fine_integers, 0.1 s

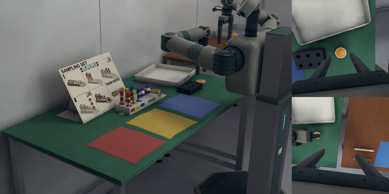R 419 -430 258, 0 0 -100, 0 -100 0, 128. L 464 -224 82, 0 1 -100, 4 -100 -1, 78. Base. Camera -820 2006 899, 57 -73 -36, -79 -62 1
41943,-43036,25792,-31411,-20,-38,12800,46386,-22414,8201,-31330,-668,28,7843,0,0,0

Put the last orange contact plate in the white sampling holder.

41947,-43041,25828,-31404,-18,-29,12800,46353,-22521,5130,-31368,-651,28,7844,1,1,-1
